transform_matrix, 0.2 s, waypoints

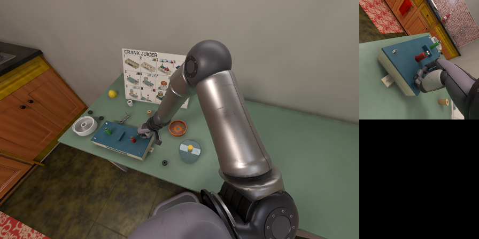R 453 19 52, 0 1 -100, 52 86 1, 0, tips 22 48 81, 16 45 89, 5 37 53, -8 36 46. Base. Head -22 55. Camera 115 -23 634, 53 -22 -82, -37 -93 0
matrix: -0.856 0.518 0.000 0.453 0.518 0.855 0.010 0.019 0.005 0.008 -1.000 0.052; gripper: 0.000; thumb: 0.022 0.048 0.081; index: 0.016 0.045 0.089; middle: 0.005 0.037 0.053; ring: -0.008 0.036 0.046
base: 0.000 0.000 0.000
head: -0.383 0.958

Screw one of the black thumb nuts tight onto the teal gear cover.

matrix: -0.853 0.523 0.002 0.459 0.523 0.853 0.001 0.010 -0.001 0.002 -1.000 0.053; thumb: 0.020 0.052 0.080; index: 0.020 0.028 0.077; middle: 0.005 0.037 0.054; ring: -0.008 0.036 0.047
head: -0.381 0.957
